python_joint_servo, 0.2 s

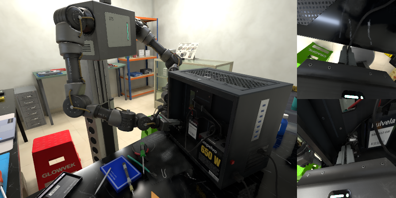R joints 5 15 -28 82 -26 2 10, 509 -45 902, 60 76 -25, 78 -62 1, 4. L joints 48 20 -104 80 -47 -37 118, 396 141 757, 10 -4 -99, -37 -93 0, 3. Torso joints 926. Base. Camera 730 -763 1321, -45 82 -36, 88 47 -2
right.servo_j([0.091, 0.268, -0.490, 1.427, -0.459, 0.040, 0.166])
right.gripper.move(0.004)
left.servo_j([0.837, 0.348, -1.813, 1.401, -0.816, -0.643, 2.066])
left.gripper.move(0.003)
torso.move(0.926)
base.move(0.000, 0.000, 0.000)

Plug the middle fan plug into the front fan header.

right.servo_j([0.093, 0.266, -0.492, 1.420, -0.458, 0.041, 0.162])
right.gripper.move(0.000)
left.servo_j([0.838, 0.348, -1.812, 1.400, -0.817, -0.642, 2.066])
left.gripper.move(0.000)
